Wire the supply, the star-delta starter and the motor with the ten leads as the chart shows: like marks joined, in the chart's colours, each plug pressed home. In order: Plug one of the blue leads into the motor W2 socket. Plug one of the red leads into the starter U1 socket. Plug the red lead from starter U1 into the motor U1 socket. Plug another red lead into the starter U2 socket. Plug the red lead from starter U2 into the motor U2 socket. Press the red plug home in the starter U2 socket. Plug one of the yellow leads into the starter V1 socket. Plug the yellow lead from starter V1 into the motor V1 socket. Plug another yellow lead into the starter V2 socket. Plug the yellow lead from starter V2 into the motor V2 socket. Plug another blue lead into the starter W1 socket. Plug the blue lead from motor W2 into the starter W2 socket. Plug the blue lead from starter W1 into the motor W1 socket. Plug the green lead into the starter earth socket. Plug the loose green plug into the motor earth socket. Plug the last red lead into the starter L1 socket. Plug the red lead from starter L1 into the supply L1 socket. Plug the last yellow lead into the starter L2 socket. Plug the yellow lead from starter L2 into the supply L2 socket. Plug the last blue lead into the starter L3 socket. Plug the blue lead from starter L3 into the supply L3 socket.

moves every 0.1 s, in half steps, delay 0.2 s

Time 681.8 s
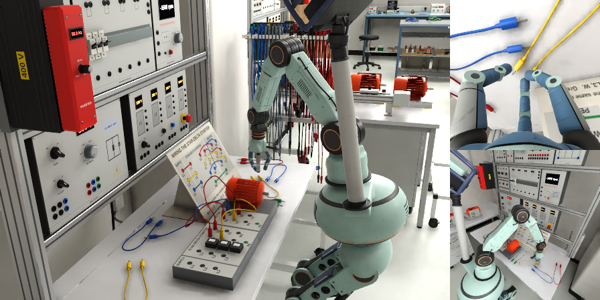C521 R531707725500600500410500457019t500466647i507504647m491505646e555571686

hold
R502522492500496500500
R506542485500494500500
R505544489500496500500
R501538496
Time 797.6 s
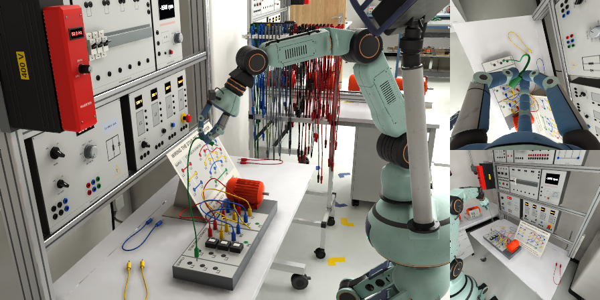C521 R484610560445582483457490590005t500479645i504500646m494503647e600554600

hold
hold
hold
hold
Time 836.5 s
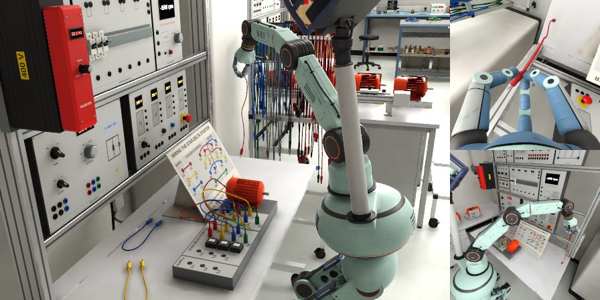C521 R514602779478585548434523429006t500479646i505501647m495503647e566569672

R505382441491528524500t500515493i479490485m521488484
R503412428486528525500t500516492i477489483m523487482
R498446408484528525500t500517492i476488482m524487482
R495474392483528528500
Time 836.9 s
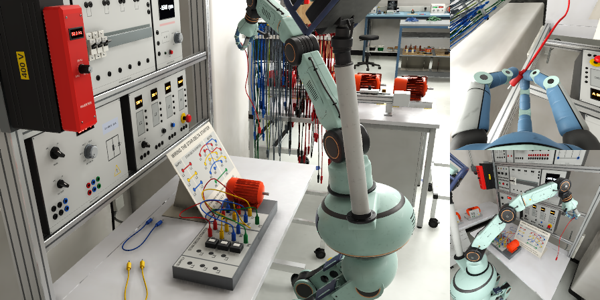C521 R516573768473582551416506446006t500479646i505501647m495503647e568565668

R490492374481528530500
R485498362477526529500
R476500355470526524500
R472500350463528520500
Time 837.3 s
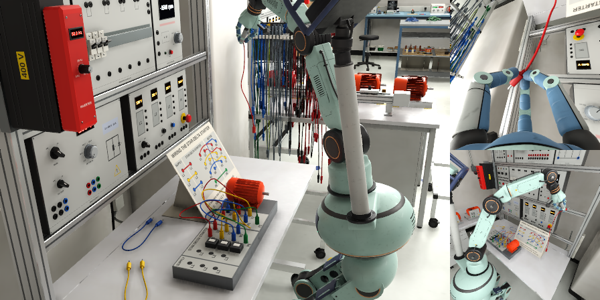C521 R515567746467581548408484464005t500479646i505501647m495503647e574553648

R464500347458528515500
R461498351455528510500
R457498350456530508500
R457498351460530507500
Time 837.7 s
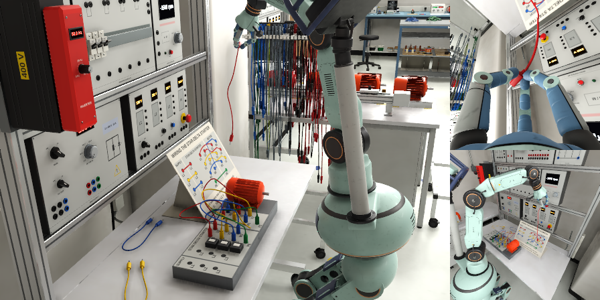C521 R509567713462586535407463490005t500479646i505501647m495503647e582547628

R453498350464528510500
R448500353466528515500
R441502355467530521500
R435502362467528526500
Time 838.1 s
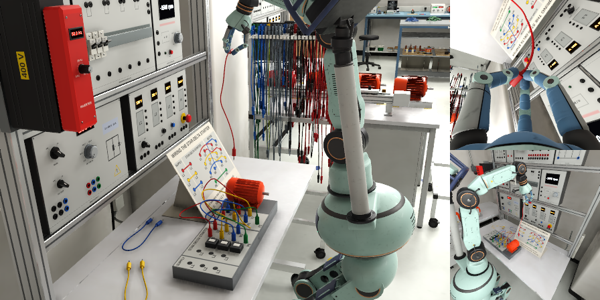C521 R500567679463591518412459523005t500479646i505501647m495503647e588545622

R425502367467526528500
R417504373465524527500
R409508377465524519500
R408516383466524511500
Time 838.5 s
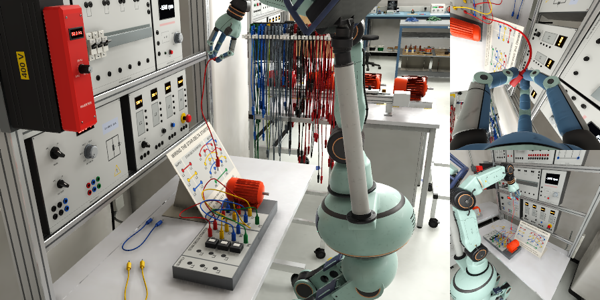C521 R484567645448585506431454555005t500479646i505501647m495503647e595545622

R405538390467524505500
R410560402468522501500
R415586414471522500500
R420606424475522499500
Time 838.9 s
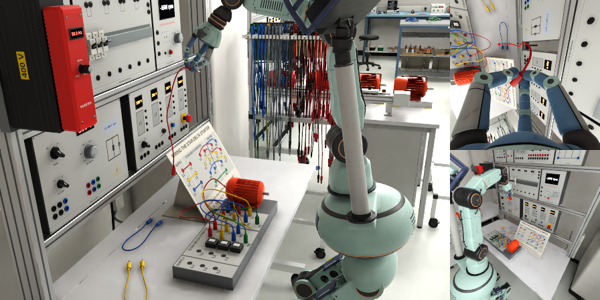C521 R465573620443582497446466577005t500479646i505501647m495503647e582546624

R430614433480522498500
R442616443482520499500
R454614457485512500500
R463614470491508502500
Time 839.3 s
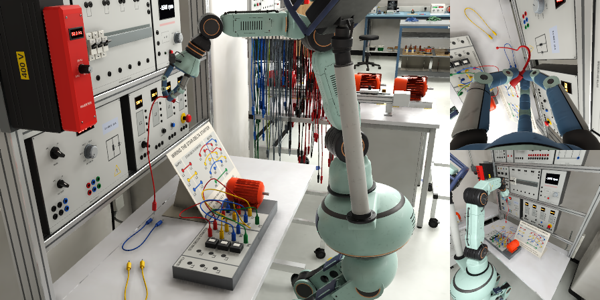C521 R450595603444582492461482590005t500479646i505501647m495503647e569549622

R475602480496504501500
R485584487496502499500
R493558494496502499500
R498532499498502501500t500514494i479490485m521488485
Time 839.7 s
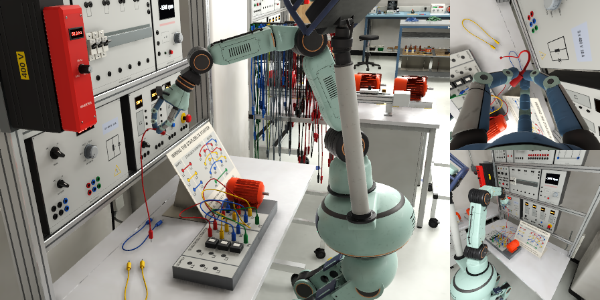C521 R444618597444582490466488593005t500479646i505501647m495503647e562552620

R500514500t500512495i482491487m519489487
Rt500511495i483492488m517490488
hold
hold
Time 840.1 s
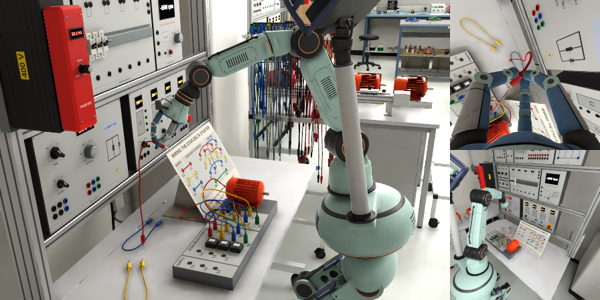C521 R443624597443582490468489594006t500479646i505501647m495503647e561553620

hold
hold
hold
hold
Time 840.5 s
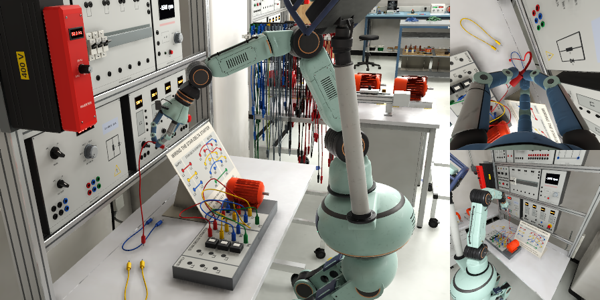C521 R443624597443582490468489594006t500479646i505501647m495503647e561553620

R503506497509488498500
R509512492520474496500
R513520485529460492500
R516524482536448490500
